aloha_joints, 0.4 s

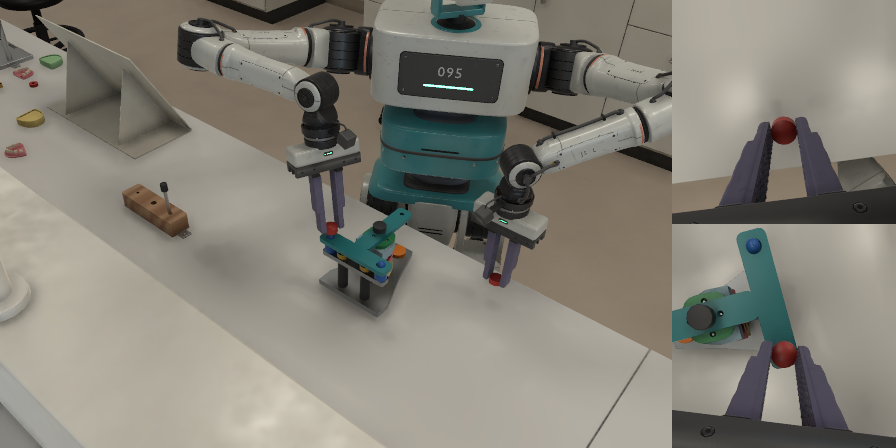R joints 110 56 -101 123 -83 78 -150, 414 -189 162, 17 13 -98, 60 -80 0, 25. L joints 110 35 -119 116 98 -68 45, 391 141 63, 0 0 -100, -50 -87 0, 26. Torso joints 389. Base. Camera 1404 4 966, -77 -14 -62, -19 98 1
[1.916, 0.614, -2.077, 2.026, 1.707, -1.184, 0.789, 0.20, 1.925, 0.978, -1.762, 2.143, -1.451, 1.366, -2.624, 0.20, 0.389, 0.000, 0.000, 0.000]

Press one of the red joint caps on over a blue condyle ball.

[1.916, 0.614, -2.077, 2.026, 1.707, -1.184, 0.789, 0.00, 1.915, 0.985, -1.767, 2.150, -1.465, 1.358, -2.622, 0.00, 0.389, 0.000, 0.000, 0.000]
